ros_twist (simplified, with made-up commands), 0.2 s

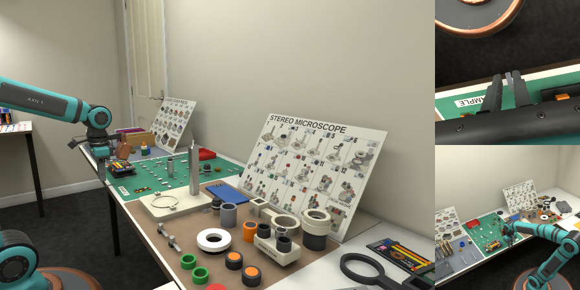R 331 -158 818, 0 1 -100, 68 73 0, 18. Base. Camera -507 -795 1182, 94 22 -24, 23 -97 0

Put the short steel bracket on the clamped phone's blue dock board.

twist: {linear: {x: 0.000, y: -0.002, z: -0.051}, angular: {x: 0.00, y: 0.00, z: 0.00}}
gripper: {position: 0.018}
cmd_vel: {linear: {x: 0.000, y: 0.000}, angular: {z: 0.00}}
